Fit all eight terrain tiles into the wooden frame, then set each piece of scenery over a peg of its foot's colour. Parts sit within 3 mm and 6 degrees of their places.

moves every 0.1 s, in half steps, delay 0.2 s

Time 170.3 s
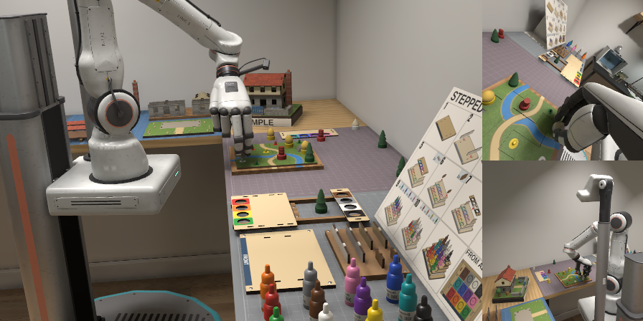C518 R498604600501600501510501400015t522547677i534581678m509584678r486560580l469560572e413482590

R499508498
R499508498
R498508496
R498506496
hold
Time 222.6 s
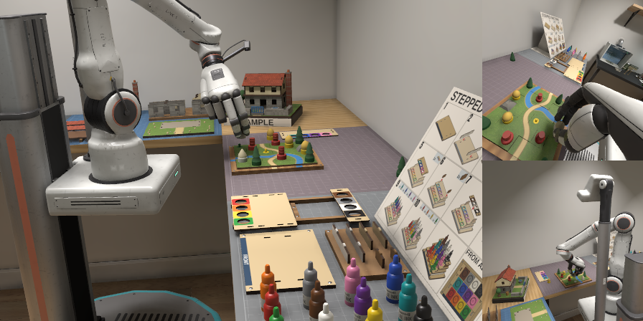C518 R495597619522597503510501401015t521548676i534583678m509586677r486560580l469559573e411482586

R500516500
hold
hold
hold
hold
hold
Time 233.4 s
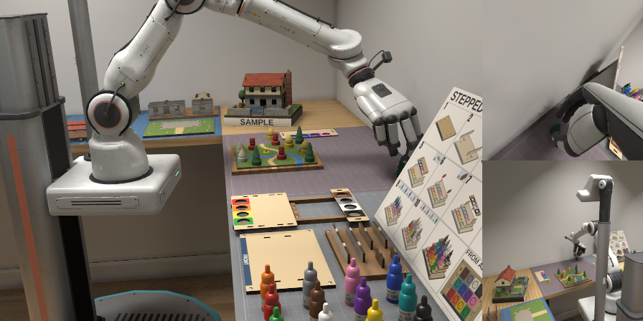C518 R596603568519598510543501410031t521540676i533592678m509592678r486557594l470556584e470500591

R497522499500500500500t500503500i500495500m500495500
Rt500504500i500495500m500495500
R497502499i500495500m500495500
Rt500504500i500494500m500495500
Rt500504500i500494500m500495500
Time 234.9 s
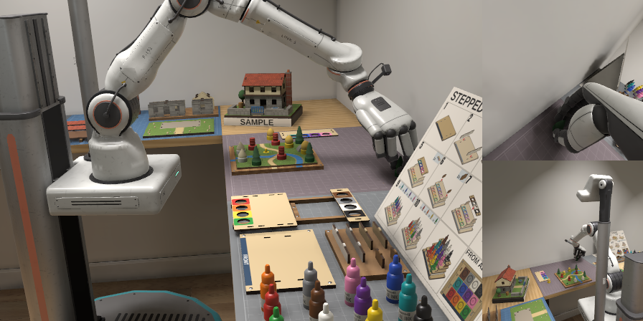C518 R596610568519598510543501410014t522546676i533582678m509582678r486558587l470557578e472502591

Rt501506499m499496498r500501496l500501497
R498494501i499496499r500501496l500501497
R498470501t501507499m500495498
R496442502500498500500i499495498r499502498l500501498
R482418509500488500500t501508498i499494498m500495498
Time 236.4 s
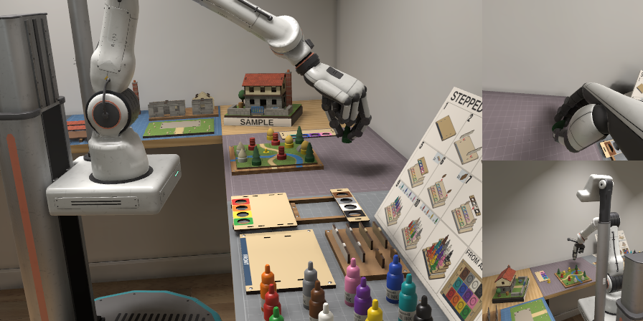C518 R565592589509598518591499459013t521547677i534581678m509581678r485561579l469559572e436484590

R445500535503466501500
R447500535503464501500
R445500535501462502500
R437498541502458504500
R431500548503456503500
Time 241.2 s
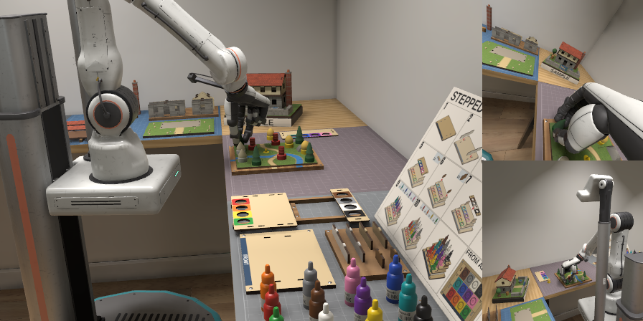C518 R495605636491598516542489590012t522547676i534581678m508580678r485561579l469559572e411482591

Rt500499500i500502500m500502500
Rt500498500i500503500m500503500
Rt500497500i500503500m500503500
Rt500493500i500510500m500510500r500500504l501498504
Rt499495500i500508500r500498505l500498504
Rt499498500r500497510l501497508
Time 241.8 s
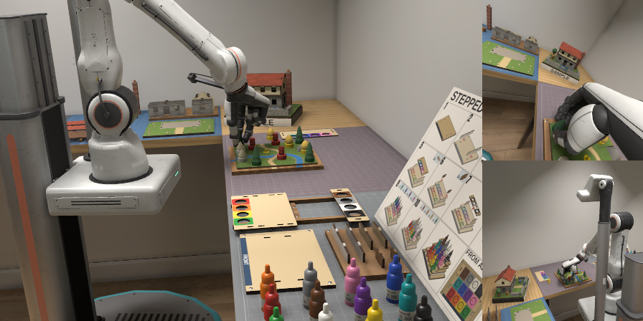C518 R495606636491598516542489590017t522545676i534584678m508583678r485561579l469559572e411482591

Rl500499505
Ri499501500r500500505l501500505
Rr500500503l501500502
Rr500500503l501500502
Rl500500502
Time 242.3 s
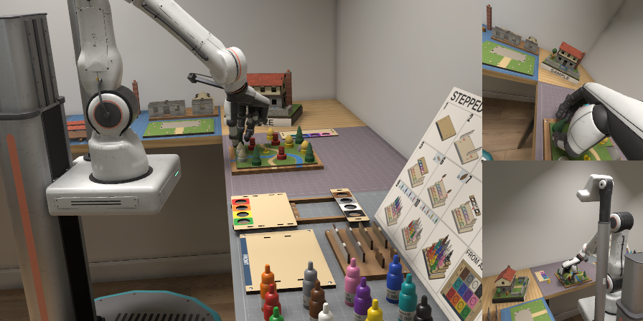C518 R495606636491598516542489590031t521540676i534592678m508592678r486558589l469556580e411482591

Rr500499502l500500502
R499486498t500495500i500504500m501505500
R499462498l501499501
R504438505l501499501
R511418517497498499500
R529428538495494498500
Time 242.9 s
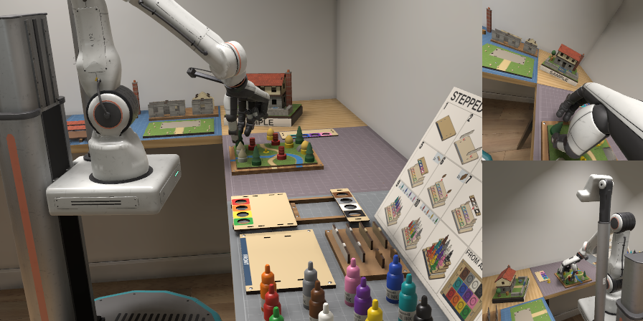C518 R495600636491598516542489590039t521536676i533596678m509596678r486557593l469556584e408482591

R548462564491490495500
R562488583489486494500
R566498587491486493500
R566502585492486492500
R559508580492488490500
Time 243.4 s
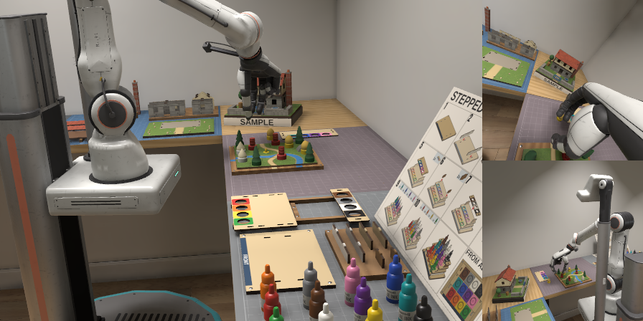C518 R507588651494600507533496594040t521535676i533597678m509597678r486557594l470555584e412482590

R544524560494492492500
R524546531500496494500
R508556510
R500552500
R497538497
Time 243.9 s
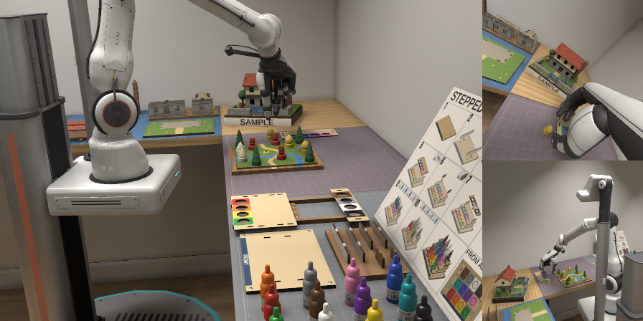C518 R519595666498600499525501597040t521535676i533597678m509597678r486557594l470555584e431484598

R498518496
hold
hold
hold
hold
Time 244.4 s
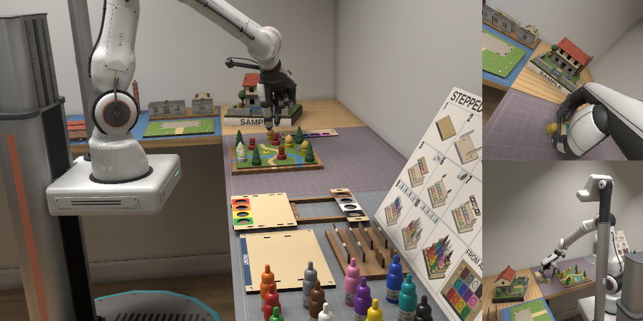C518 R519602667499600500525500597040t521535676i533597678m509597678r486557594l470555584e435484599

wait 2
R497508499500498500500t500505500i500494500m500495500
R497520497
R497526497i500494500m500495500
R497524499t500503500i500494500m500495500
R499520498t500503500i500494500m500495500
R499512498i500494499m500495500
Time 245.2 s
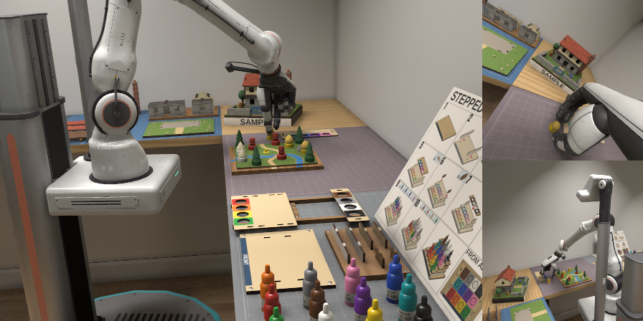C518 R519606666499600500525500597031t521540676i533591678m509592678r486557594l470555584e437485600

R497506499t500503500i500494499m500495500
Rt500504500i500495500m500495500
Rm500495500
Rt500499500i500501500m500495500
Rm500495500
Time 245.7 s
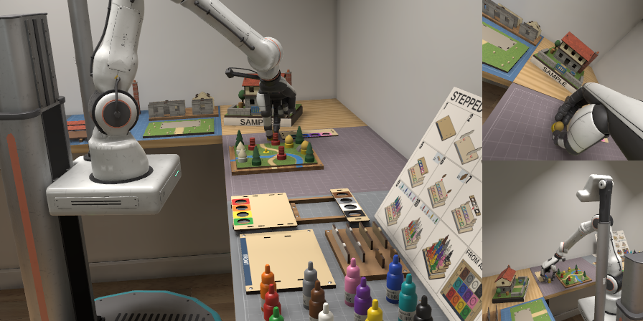C518 R519609667499600500525500597019t521543676i534583678m509585678r486557594l470555584e438486601

Rt500504499i500497499m499499499
Rt501510498i500495499m499499498r500501497l500501497
Rt500509498m500500499r500500496l501501496
R499494498t500506499r500500496
R499470498t500506499i499496499m500498499r500500496l501501496
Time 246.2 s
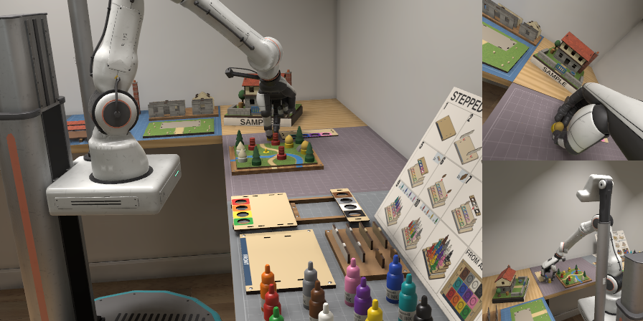C518 R519609667499600500525500597016t521544676i534581678m509582678r486557593l470556584e438486601

R500444494m500497499r500500496
R496420476500504500500t501507499r500501496l500501497
R495416452500510500500t501508498i499495499m500497499r500501496l500501497
R492444419500518500500t501509497m499496498r500501496l500501497
R488482392499524503500t501509497i499494498r500501496l500501497
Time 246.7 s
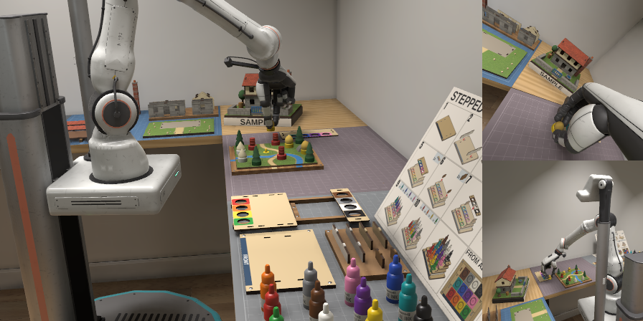C518 R519601666499600501525500597016t521545677i534581678m509582678r486557587l470557578e432484598

R488500382499526503500r500501496l500501497
R490502381498524501500
R488502382498524501500r499502498l500501498
R487506391496524502500
R492528423496516502500
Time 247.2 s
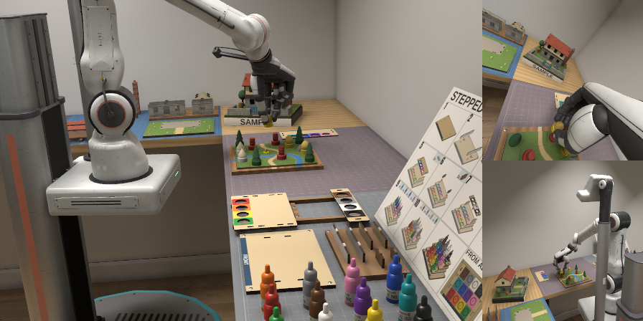C518 R517591641500600502543498590015t521545676i534581678m508582677r486559581l469559573e415482591

R497550460496508502500
R499550483
R498534494
R497516499
hold
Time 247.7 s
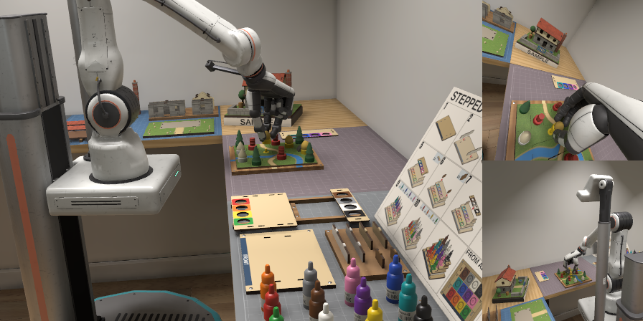C518 R515600620499600502557499582015t521545676i534581678m508582677r485560580l469560572e413482591

hold
hold
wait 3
R500500500501500502500t502509498i498494498m500497499r500501499
R499502498502500504500
R499504498502500506500
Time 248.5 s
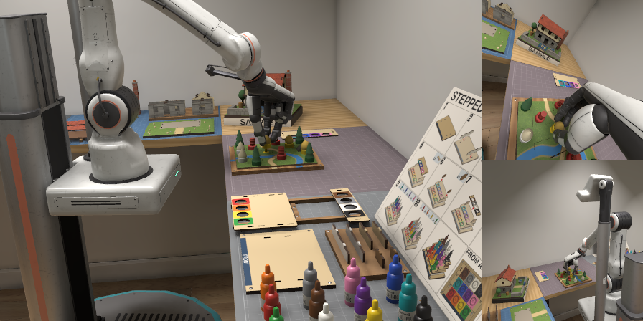C518 R515602620499600501557500583015t521545676i534581678m508582677r485560580l469560572e414482591

R499506498
R499508498
R497508499
R497508499t501506499i499495498m501499500
R499508498r500501500
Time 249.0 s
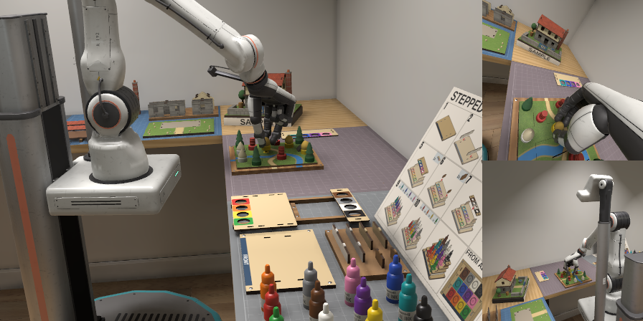C518 R514604620496600502556500583015t521545676i534581678m508581677r486561579l469560572e417482591

R499506498
Rl501499501
hold
hold
Rt501504499i499498499m500499500
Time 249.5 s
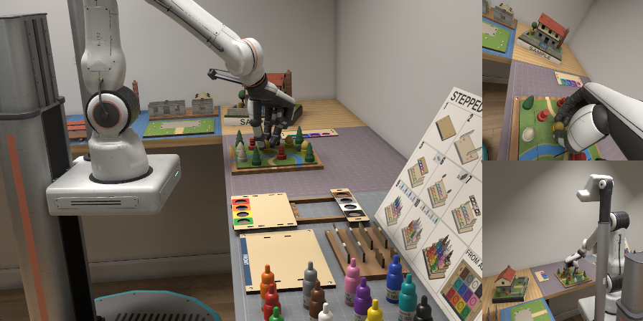C518 R514605620497600502557500582015t521545677i534581678m509582678r486561580l469559573e418482591

Rt500500499i500500501m500499500l500501500
Rt500499500i500501500m500501500
Rt500498500i500501500m500502500
Rt500498500i500502499m500503500
Rt500497500i500503500m500504500
Rt500492500i500512500m500511500r500497504l500499502
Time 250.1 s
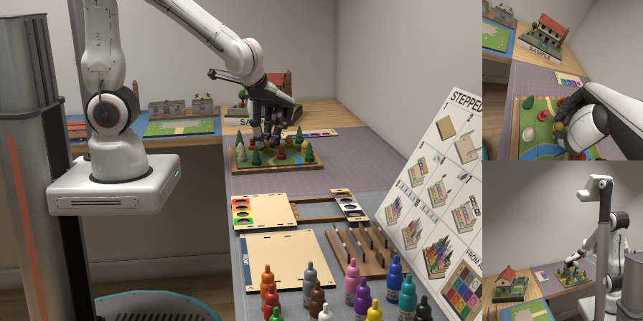C518 R514605620497600502556500583019t521543677i534582678m509583678r486561580l468560572e418482591

Rt500494500i500512500m500511500r500498504l501497507
Rt500498500r500497509l502495506
Rr500500506l501498507
Rr500499504l500501504
Rr500500503l500501504
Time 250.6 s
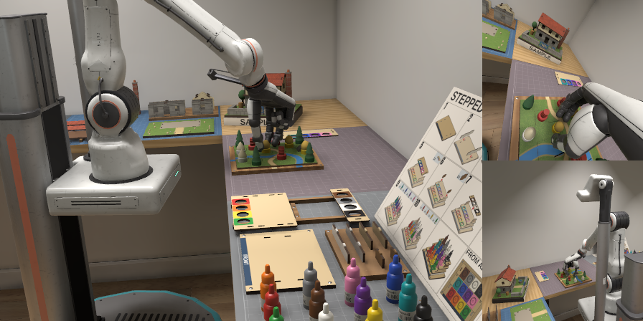C518 R514605620496600502557500583037t521536676i534595678m509595678r486558586l469556579e418482591

Rr500500503
Rr500500503
Rr500500503l501499501
R499484498t500494500i500506500m499506500r500499502l501499501
R499458498t500488500i500512500m499512500r500499502
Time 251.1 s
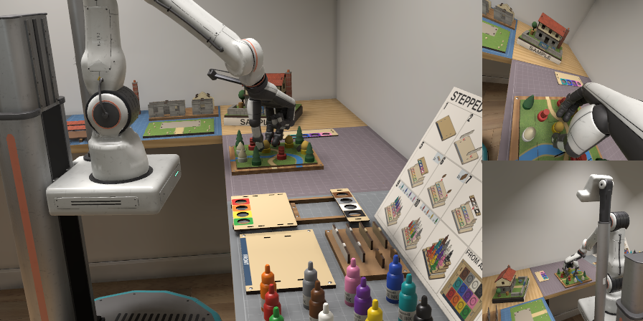C518 R514605620496600502557500583037t521537676i534595678m509595678r486558592l469556583e418482591

R499434498t500487500i500513500m500513500
R502418499
R511416491
R526422479500500500500m500501500
R546432464500500500500
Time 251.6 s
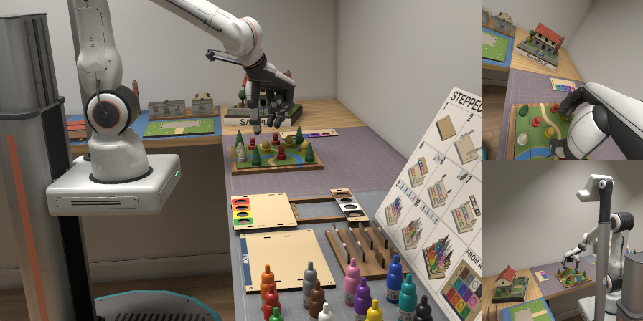C518 R515590620497600502557500582063t521524676i534609678m509609678r486557594l470555584e410482592

R565444447
R576454438498500501500
R580456437497500499500
R580456437497500497500
R578458438
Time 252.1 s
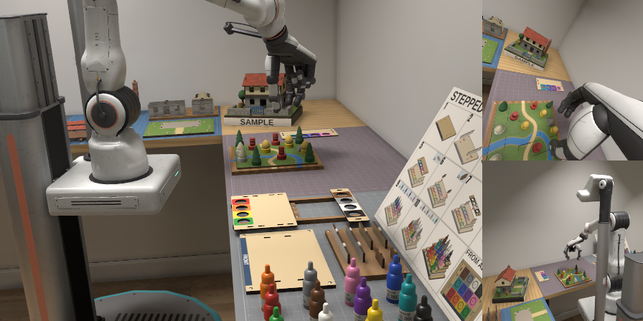C518 R531574607498600501556500583065t521523676i534609678m509609678r486557594l470555584e417482591

R570462443498500496500
R553470456
R532480472
R511492489
hold
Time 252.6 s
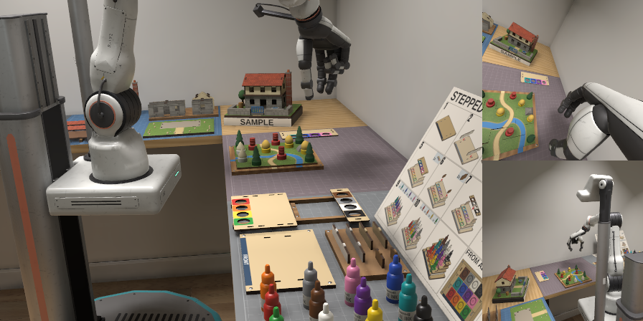C518 R549564593499600501556500583065t521523676i534609678m509609678r486557594l470555584e435484586

hold
hold
hold
hold
hold
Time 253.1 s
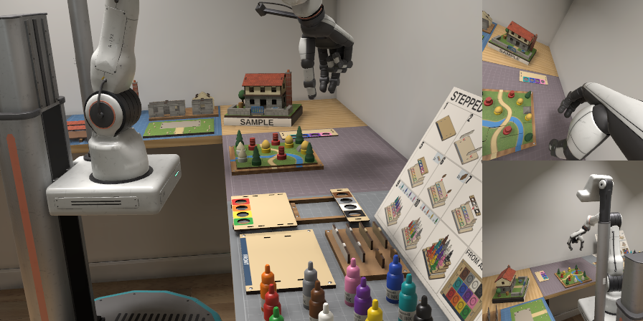C518 R550563592500600500556500583065t521524676i534609678m509609678r486557594l470555584e436485586

R498498501
hold
hold
hold
hold
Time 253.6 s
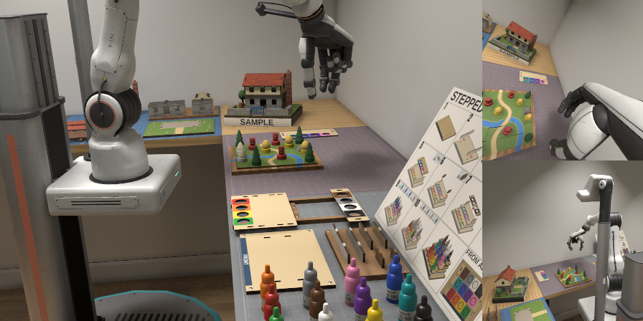C518 R550563592500600500556500583065t521524676i534609678m509609678r486557594l470555584e436485586

done
